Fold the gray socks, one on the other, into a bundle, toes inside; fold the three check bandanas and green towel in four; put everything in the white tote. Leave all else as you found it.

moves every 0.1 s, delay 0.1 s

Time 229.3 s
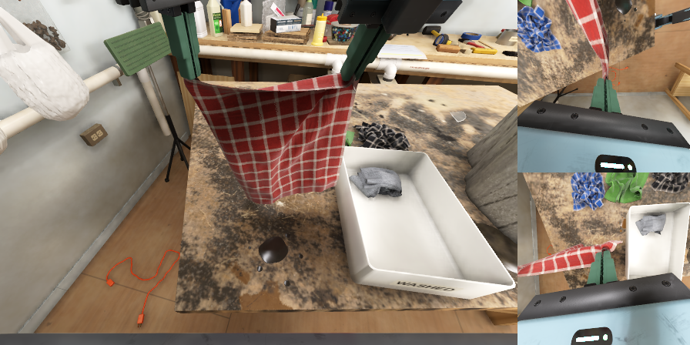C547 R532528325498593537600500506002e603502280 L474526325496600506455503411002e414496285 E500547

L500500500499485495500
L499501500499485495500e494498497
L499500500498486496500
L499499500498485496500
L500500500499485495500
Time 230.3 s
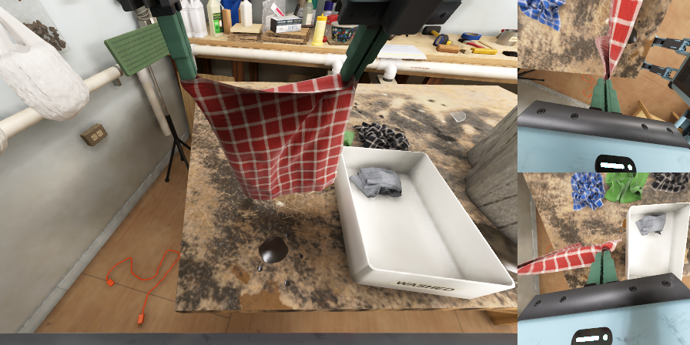C547 R532528325498593537600500506002e603502280 L474527325510599502510501400002e408497283 E500547

L500500501500486496500
L500500501501486496500
L500499500502485497500
L500499501503484498500
L500500501503485498500
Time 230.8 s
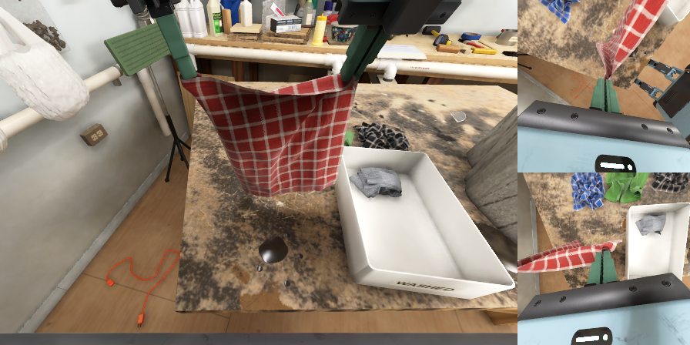C547 R532528325498593537600500506002e603502280 L474526325515599508537502407002e405497281 E500547

L499500500502485497500
L499500500502485497500
L499499500503485498500
L500499500503485498500
L500500500502485497500e495503499
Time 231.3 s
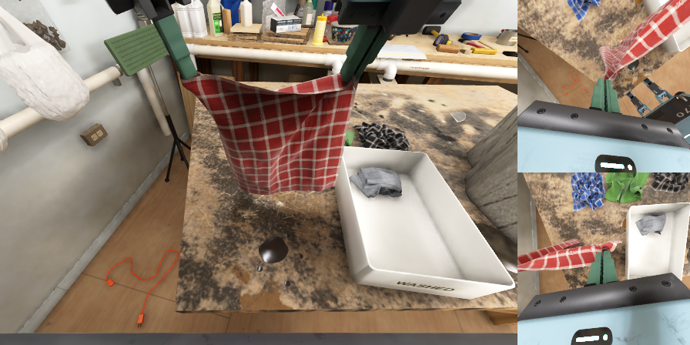C547 R532528325498593537600500506002e603502280 L474526325516597518561504421002e402495278 E500547

L499500501502485497500e495507502
L499500500502485498500
L499499500503485498500
L499499499503485497500e497501499
L499500499502485497500e497505502
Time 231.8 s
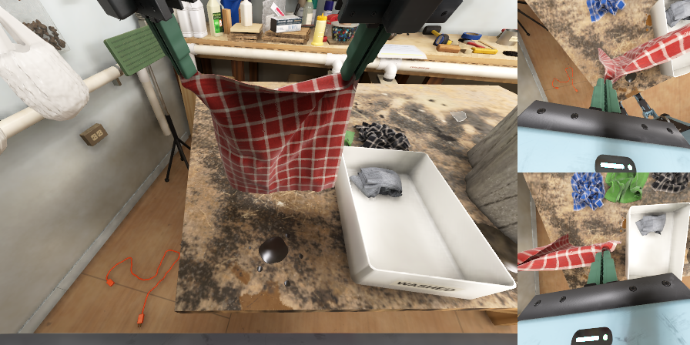C547 R532528325498593537600500506002e602502280 L473526325515595527581504442002e399496278 E500547

L499500500502485498500
L499500500502485498500
L499499499503485497500e499500500
L499500498503485497500e499504503
L499500499502488498500
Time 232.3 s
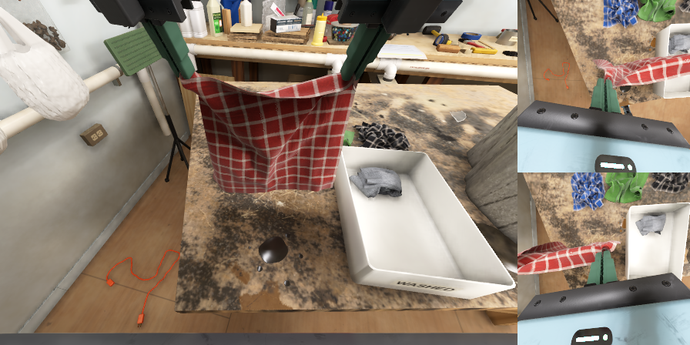C547 R532528325498593537600500506002e603502280 L473526325511593535594501467002e399497278 E500547

L499500500501491499500
hold
hold
L500500500500500500500
hold
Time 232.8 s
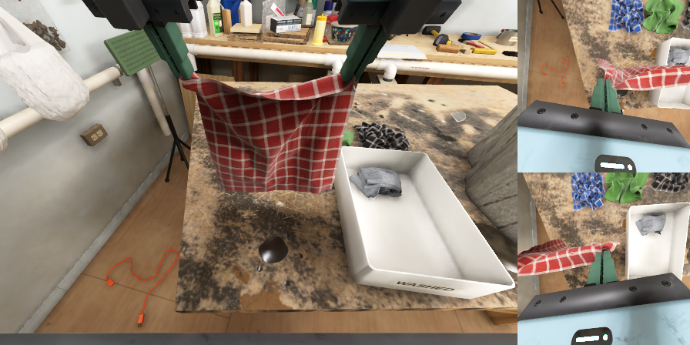C547 R532528325498593537600500506002e603502280 L472526325509593536597501475002e399497278 E500547

hold
hold
hold
hold
hold
hold
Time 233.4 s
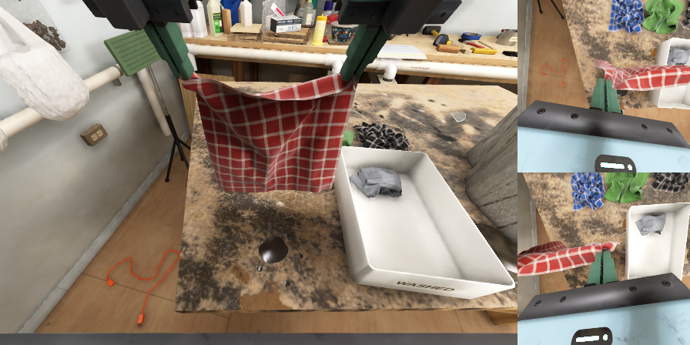C547 R532528325498593537600500506002e603502280 L472526325509593536597501475002e399497278 E500547

hold
hold
hold
hold
L499500500500499500500
L498500500500497500500
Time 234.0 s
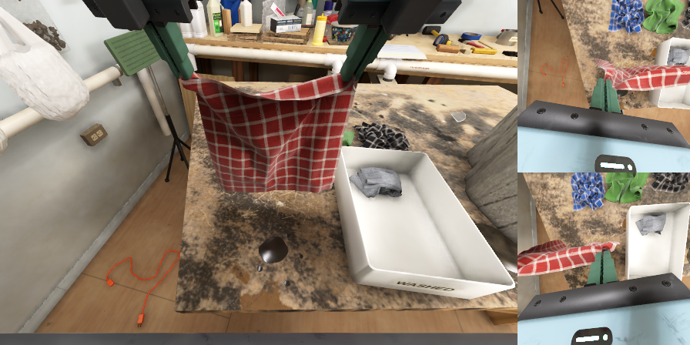C547 R532528325498593537600500506002e603502280 L472526325509593536597501475002e399497278 E500547

L496499500500496500500
L495499500500496500500
L494499500500496500500
L495500500500496500500
L495500500500496500500
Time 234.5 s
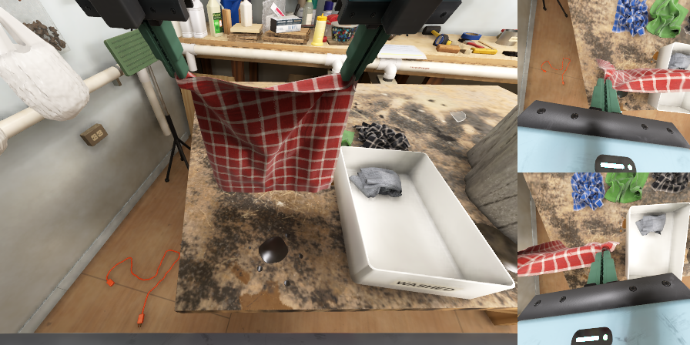C547 R532528325498593537600500506002e603502280 L470526325506593537598501482002e398497277 E500547

L495499500500495500500
L495499500500495500500
L495499500500496500500
L495499499500496500500
R500500500 L500500500500500500500
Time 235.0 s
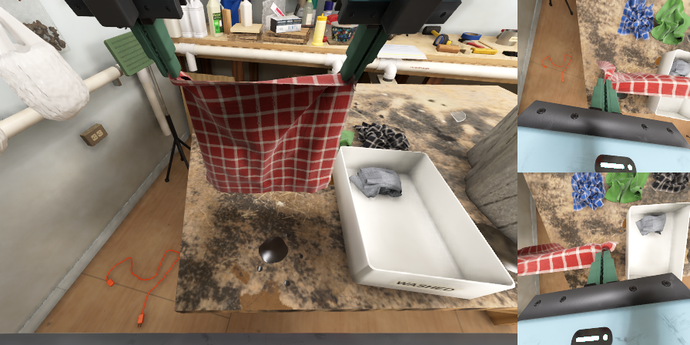C547 R532528325497593537600501506002e603502280 L468525325504593537599500490002e397496276 E500547

L502501500500501500500
hold
hold
hold
hold
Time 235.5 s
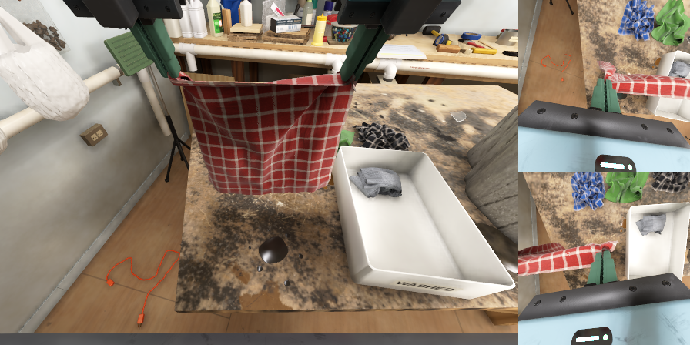C547 R532528325497593537600500506002e603502280 L468525325504593537599500490002e398496277 E500547

hold
hold
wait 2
L500500500500495499500
L500500500500491498500
L501500500499488497500
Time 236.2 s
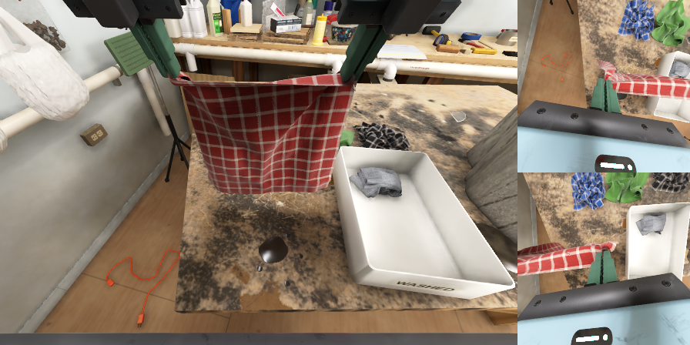C547 R532528325497593537600500506002e603502280 L468525325503593537600499494002e398496277 E500547

L501500501499486496500
L501500501499485496500
L501500500499485496500
L501500500499485495500
L500500500499485495500
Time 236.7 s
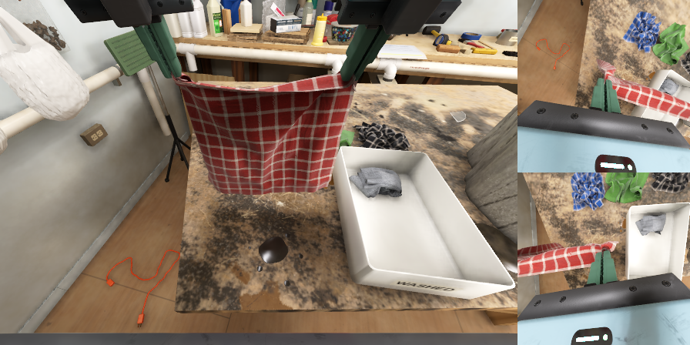C547 R532528325498593537600500506002e603502280 L468525325500593536598492521002e400495277 E500547

L500500500499485496500e503494497
L501500500499485496500
L501500500499485496500
L500500500499485495500
L500500500499485495500
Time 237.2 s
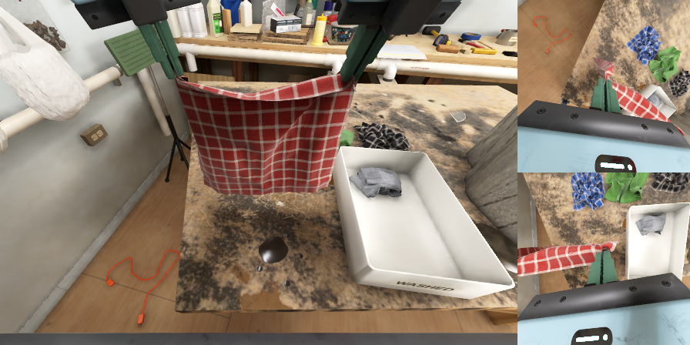C547 R532528325498593537600500506002e603502280 L469526325498594534587485547002e402493276 E500547

L499500500499486496500
L500500499499486496500
L500500499499485495500
L500500500499486494500e499506504
L500500500500486493500
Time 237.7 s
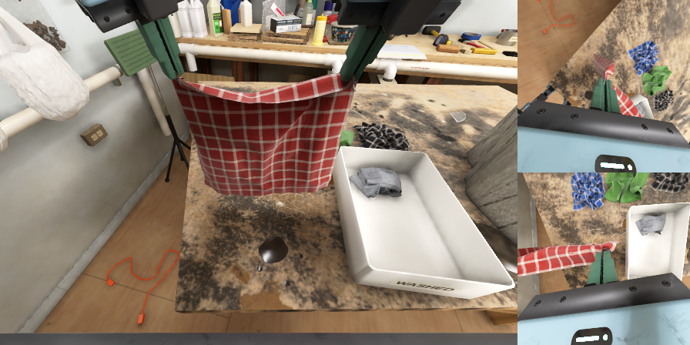C547 R532528325498593537600500506002e603502280 L469525325498595532569479569002e402493277 E500547

L500501500500486493500
L501499500500486493500
L501500500500487493500
L500500500500487492500
L500500500500486492500
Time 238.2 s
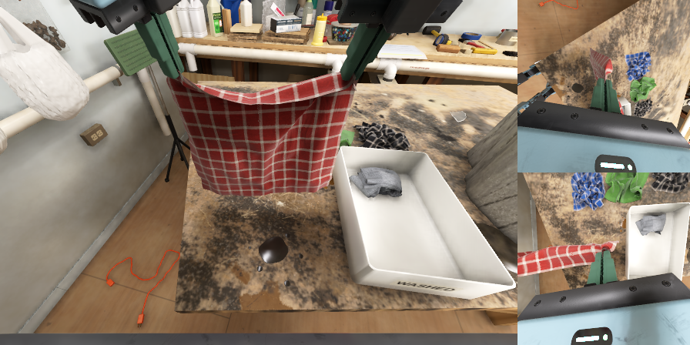C547 R532528325498593537600500506002e602502280 L469525325502595531548472583002e401494277 E500547

L500500500500486493500e495505501
L500500500500486493500e495508504
L499500500500486493500
L499500500500487493500
L499501500500487493500
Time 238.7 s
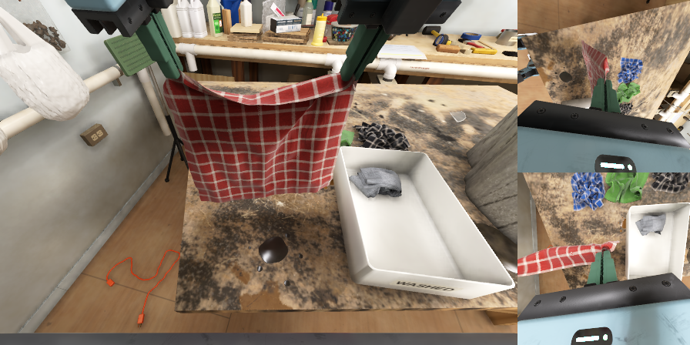C547 R532528325498593537600500506002e603502280 L469526325507594533518466592002e397497277 E500547

L499501500500486493500
L499500500500486493500
L499500500500489494500
L499500500500493496500
L500500500500496498500
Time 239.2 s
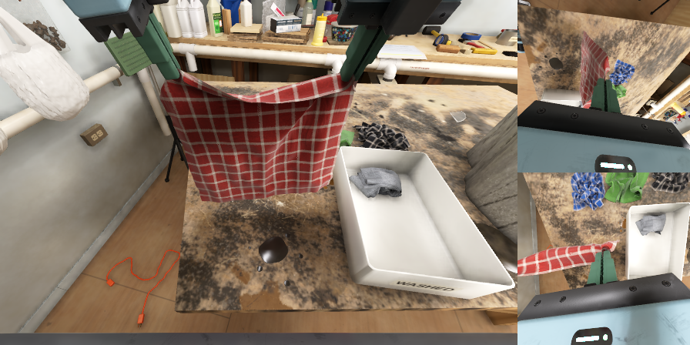C547 R532528325498593537600500506002e603502280 L468526325511593535493466594002e395497275 E500547

hold
hold
hold
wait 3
L498500500500502501500
L496500500499504501500
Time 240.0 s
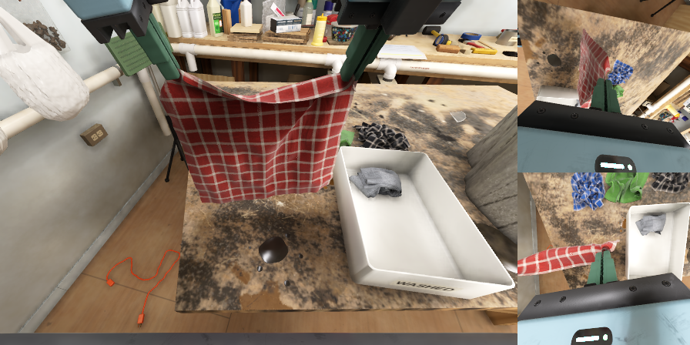C547 R532528325498593537600500506002e603502280 L468526325511593535491466594002e395497275 E500547

L495500500499505501500
L495500500499506501500
L495500500499506502500
L495499500499506502500
L496499500500505502500
